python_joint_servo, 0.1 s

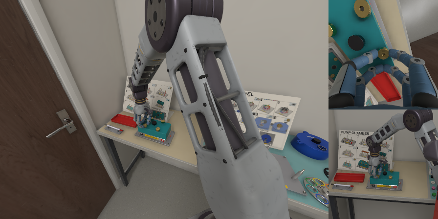R joints -12 32 100 0 48 -106, 836 118 100, 1 0 -100, -47 88 0, 19, tips 18 -17 146, 18 18 146, -18 6 142, -18 -5 142. Torso joints 410. Base. Head -18 33. Camera 297 162 541, 80 -26 -54, -31 -95 0
arm.servo_j([-0.211, 0.550, 1.743, -0.003, 0.840, -1.846])
arm.gripper.move(0.019)
arm.move_thumb(0.018, -0.017, 0.146)
arm.move_index(0.018, 0.018, 0.146)
arm.move_middle(-0.018, 0.006, 0.142)
arm.move_ring(-0.018, -0.005, 0.142)
torso.move(0.410)
base.move(0.000, 0.000, 0.000)
head.move(-0.319, 0.574)

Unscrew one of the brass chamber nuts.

arm.servo_j([-0.224, 0.545, 1.752, -0.003, 0.841, -2.322])
arm.gripper.move(0.004)
arm.move_thumb(0.018, -0.001, 0.140)
arm.move_index(0.018, -0.003, 0.137)
arm.move_middle(-0.018, -0.004, 0.138)
arm.move_ring(-0.018, 0.005, 0.138)
head.move(-0.316, 0.574)
